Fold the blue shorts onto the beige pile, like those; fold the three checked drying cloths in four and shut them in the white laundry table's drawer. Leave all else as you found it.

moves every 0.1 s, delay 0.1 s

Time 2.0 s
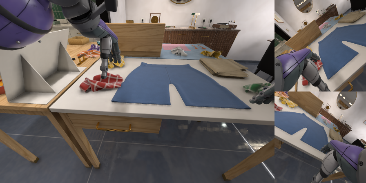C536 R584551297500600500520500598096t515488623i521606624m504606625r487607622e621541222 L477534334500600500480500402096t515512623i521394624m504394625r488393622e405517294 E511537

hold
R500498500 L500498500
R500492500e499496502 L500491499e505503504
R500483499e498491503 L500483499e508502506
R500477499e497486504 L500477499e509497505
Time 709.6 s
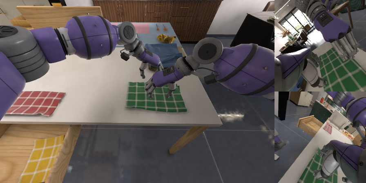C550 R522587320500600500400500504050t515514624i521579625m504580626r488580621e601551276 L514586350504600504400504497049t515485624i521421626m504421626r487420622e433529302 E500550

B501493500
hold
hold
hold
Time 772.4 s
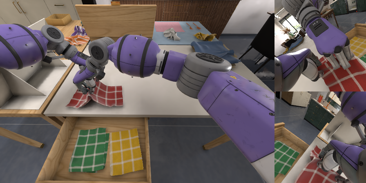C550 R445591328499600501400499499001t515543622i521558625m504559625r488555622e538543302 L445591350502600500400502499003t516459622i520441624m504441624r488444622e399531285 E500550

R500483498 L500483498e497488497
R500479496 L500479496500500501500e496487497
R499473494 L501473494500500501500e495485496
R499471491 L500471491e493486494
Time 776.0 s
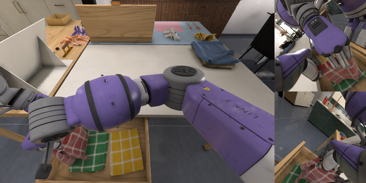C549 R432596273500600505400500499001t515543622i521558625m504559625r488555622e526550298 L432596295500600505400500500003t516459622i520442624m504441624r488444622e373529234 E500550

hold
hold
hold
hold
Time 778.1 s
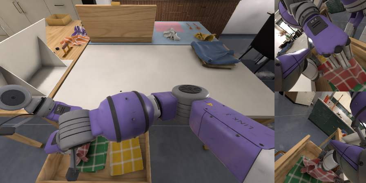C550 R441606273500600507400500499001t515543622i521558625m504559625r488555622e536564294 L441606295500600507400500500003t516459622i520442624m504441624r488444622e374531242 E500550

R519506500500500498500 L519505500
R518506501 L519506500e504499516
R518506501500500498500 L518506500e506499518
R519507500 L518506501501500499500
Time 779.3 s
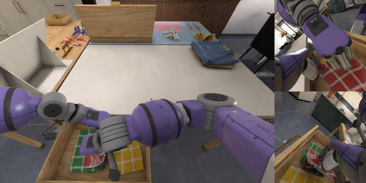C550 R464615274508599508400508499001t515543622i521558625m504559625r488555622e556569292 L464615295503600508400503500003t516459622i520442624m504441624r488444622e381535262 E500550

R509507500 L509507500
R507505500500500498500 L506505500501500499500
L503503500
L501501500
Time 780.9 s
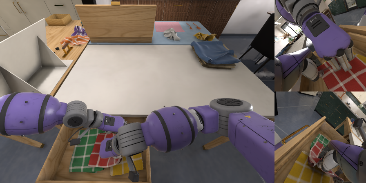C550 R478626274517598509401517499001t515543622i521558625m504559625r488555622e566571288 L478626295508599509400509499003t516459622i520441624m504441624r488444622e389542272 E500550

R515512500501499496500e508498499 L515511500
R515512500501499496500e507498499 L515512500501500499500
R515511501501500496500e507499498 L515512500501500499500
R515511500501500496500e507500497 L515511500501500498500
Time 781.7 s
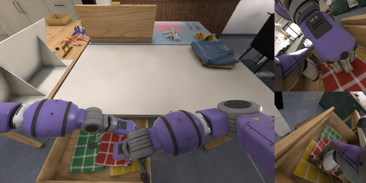C550 R490634274527596511404528499001t515543622i521558625m504559624r488555622e572571286 L490634296511599510401511499003t516459622i520441624m504441624r488444622e397553277 E500550

L504502499500500499500
R501501500
hold
hold
hold
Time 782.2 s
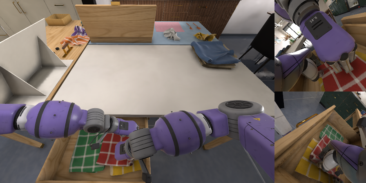C550 R491635274528595511404529499001t515543622i521558625m504559624r488555622e572571286 L492635295512599511401512499003t516459622i520441624m504441624r488444622e398555277 E500550

R501500500 L501500501
Rt501504499i500495499r500501500
R502500500t501496501i499500500m500501500r500504500 L502500500t501494498
R502499500t500491502i500503501m500502501r500506500 Lt500497499i500504499m500501499r500499500
Rt500490502r500506500 L501500500t500505501i500499500m500498500r500495500
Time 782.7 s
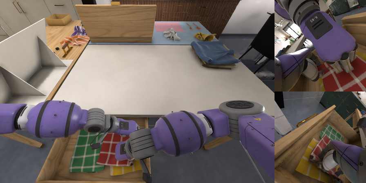C550 R492635274528595511404529499003t515541623i521558625m504559624r488557622e573571286 L492635296512599511401512499003t515459622i520441624m504441624r488444622e399555278 E500550

R501500500t500490501i500505500m500504500r500506500 L501500500t500510503i501496501m500496501r500492500
R501500500t500496500i500502500m500502500r500502500 L502500500t500511503i501495501m500496501
R502500500t500495500i500505500m500505500r500504500 Lt500510502i500494501m500495501r500494500
R502499500t500497500 L502499500i500496500m500497500
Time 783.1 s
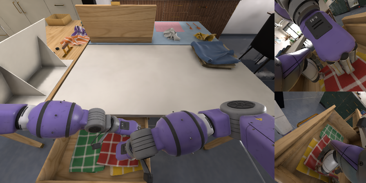C550 R492635274528595511404529499017t515531624i521563625m504563625r488563622e574570286 L493635296512599511401512499018t515470625i521437625m504436625r488436622e399556278 E500550

R504496500i500503500 L503496500t500502500
R505491500 L504492500
R505484500 L504485500
R504478500 L503479500
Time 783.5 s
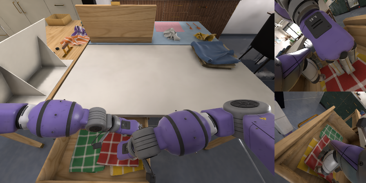C550 R494633274528595511404529499023t515528624i521566625m504566625r488566622e575569286 L494633296512599511401512499022t515472625i521434625m504434625r488434622e399556278 E500550

R501473500500500502500 L500472500500500501500
R500469500500500504500 L497467500500500502500
R502466501499500506500e513482504 L493466500
R505465501497501507500t500498500i500502500m500502500r500503500 L489467501499499501500
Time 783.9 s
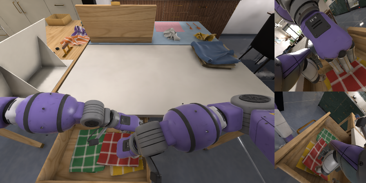C550 R494621274525596511403525499023t515528624i521566625m504566625r488566622e578565287 L494621296511599511401511499022t515472625i521434625m504434625r488434622e397551278 E500550

R509465502496501508500 L486468502498498500500e486476493
R512468502496501507500r500502500 L483471502498497500500e483476489
R516472506497502506500 L479474505498495499500e481479483
R520475510497503505500t500497500i500502500m500502500r500502500 L475476508499493497500t500502500i500499500m500498500r500498500e479481477
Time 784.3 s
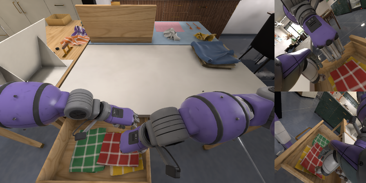C550 R498607275514599506401514499026t515527624i521568625m504568625r488568622e587556287 L487608296510599509401511496022t515472625i521434625m504434625r488434622e391541275 E500550

R523480514497504505500 L475480510499491495500e479487473
R526483517497505504500t500498500 L475483512499489494500m500499500e480490471
R527486519498506503500 L475486513500488493500
R527488520498507503500t500498500i500502500m500502500r500502500 L476489512501487493500
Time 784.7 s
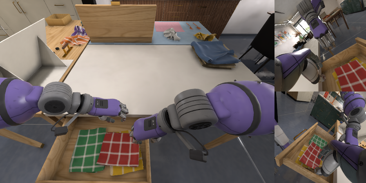C549 R508599280508600502400508505030t515524624i521569625m504570625r488570622e601547279 L477600301516598510403518482025t515473625i521433625m504433625r488432622e382535264 E500550

R527489521499508503500 L475492510501486492500
R528489521499508503500 L475494507501486492500
R528490520500508503500 L475497504502486492500
R528490520501509504500t500497500i500503500m500502500r500502500 L476499502502486493500
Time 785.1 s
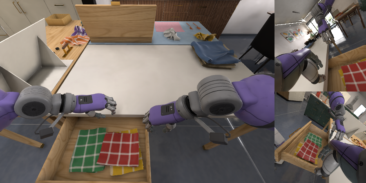C549 R519594289503600499401503516034t515523624i521571625m504571625r488572622e611541268 L467596305525596516411529464025t515473625i521433625m504433625r488432622e377534251 E500550

R528491520501510505500m500503500r500503500 L476501501503485493500
R526492519501510505500t500497500i500503500 L478501501503486493500
R517495512501507503500 L485501500502491495500
hold
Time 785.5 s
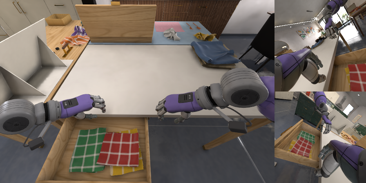C549 R529590297496600501404496529039t515520624i521574625m504574625r488575622e618537256 L458596305530592525424539449025t515473625i521433625m504433625r488432622e373533238 E500550

hold
Re500500500 Le500504498
R500500500
hold
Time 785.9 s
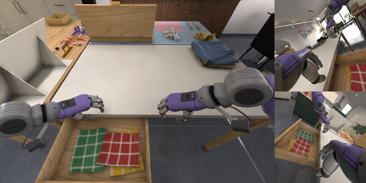C550 R530590297496600501405496530040t515519624i521575625m504574625r488575622e619535254 L457596305531592525424540448025t515473625i521433625m504433625r488432622e373532236 E500550

hold
Le501500499
Le501501499
Le501502498
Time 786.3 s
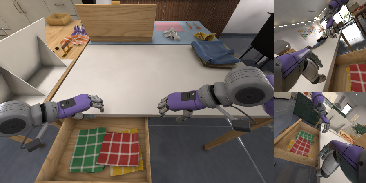C550 R530589297496600501405496530040t515519624i521575625m504574625r488575622e619535254 L457596305531592525424540448025t515473625i521433625m504433625r488432622e373533236 E500550

Le501504497
Le501505497
Le501507496
Le501509495
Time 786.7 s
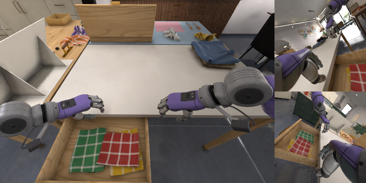C550 R530590297496600501405496530040t515519624i521575625m504574625r488575622e619536254 L457596305531592525424539448025t515473625i521433625m504433625r488432622e373535235 E500550

hold
Le501509495
hold
Le501510494
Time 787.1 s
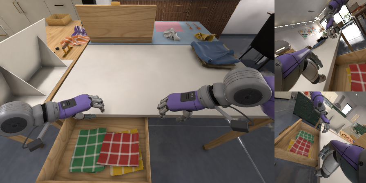C550 R530590297496600501405496530040t515519624i521575625m504574625r488575622e619536254 L457596305531592525424540448025t515473625i521433625m504433625r488432622e373538233 E500550

Le502513493
Le503518491
Le504521489
Le507528487
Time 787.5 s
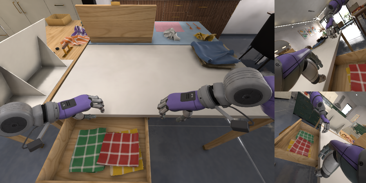C550 R530590297496600501405496530040t515519624i521575625m504574625r488575622e619536254 L457596305531592525424540448025t515473625i521433625m504433625r488432622e374543230 E500550

R502499502500501500500t500498500i500502500m500502500r500502500 L498500500500499500500t500501500i500499500m500499500e507527484
R511497508500505502500 L490501500502493497500e504512480
R521494515501509504500i500501500 L483500500503488495500e501499475
R526493518502512505500 L481500499504486494500e503501469
